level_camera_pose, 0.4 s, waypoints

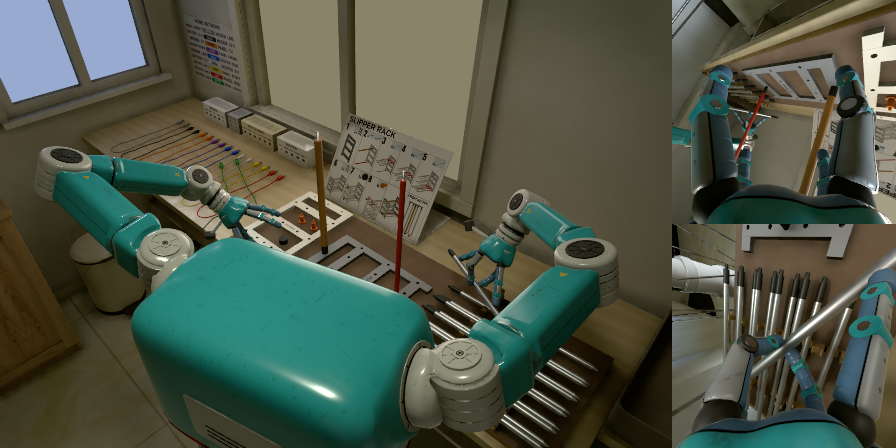R 304 806 814, -49 85 -22, 86 51 8, 6, tips 0 -10 122, 94 0 110, 0 10 122, -94 0 111. L -211 755 957, 74 66 -14, -56 72 41, 126, tips 0 73 123, 73 0 123, 0 -73 123, -73 0 123. Base. Camera 946, -2 61 80, 100 3 0
R576702454451585478586551508006t500500500i500500500m500500500r500500500 L447689489574566486444572541126t500500500i500500500m500500500r500500500 B500500500

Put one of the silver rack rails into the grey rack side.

R566693461421559483560569461000t500526481i495500504m500466469r505500504 Li499500500r501500500
